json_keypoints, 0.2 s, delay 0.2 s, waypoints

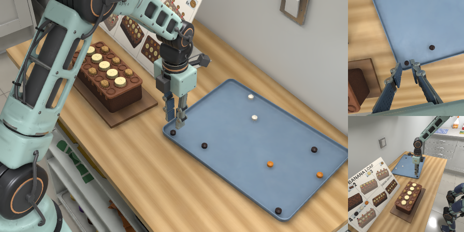R 505 143 63, 0 0 -100, 12 -99 0, 27. Base. Camera -61 -625 1066, 41 56 -72, 81 -59 0
{"arm": {"points": [505.2, 143.4, 183.2, 502.6, 166.3, 63.2, 508.2, 120.1, 63.2]}, "base": [0.0, 0.0, 0.000]}

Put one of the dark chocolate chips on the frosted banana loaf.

{"arm": {"points": [505.0, 143.3, 171.3, 502.7, 164.2, 51.2, 508.0, 122.0, 51.3]}, "base": [-0.1, 0.7, 0.000]}
